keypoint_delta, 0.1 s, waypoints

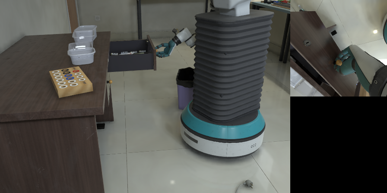R 52 506 1805, -94 -1 -34, -9 97 24, 11, tips 15 33 123, 20 59 125, 3 59 125, -12 54 122, -28 56 109. Base. Camera 1141, -1 42 91, 100 3 0

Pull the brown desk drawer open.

R515501501500511502502491498t500524490i499486495m501491496r500500500l500500500 B499500500
